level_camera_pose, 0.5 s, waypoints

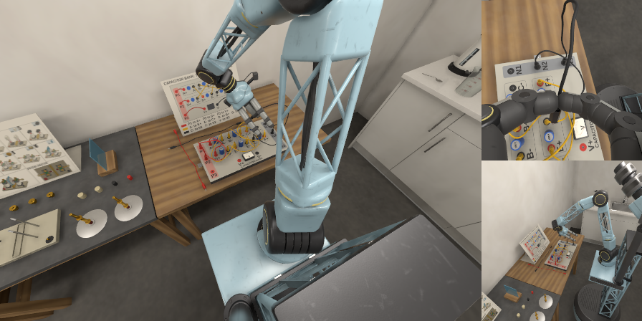R 75 538 623, 63 77 9, 22 -7 -97, 0, tips 0 -15 158, 30 126 155, 0 4 161, -30 126 155. Base. Camera 789, 0 83 56, 100 0 0
R519635406563577509522493403000t500500500i500500500m500500500r500500500 B500500500

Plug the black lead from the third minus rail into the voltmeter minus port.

R519662397579552533543492410000t500508496m500487492r500499501
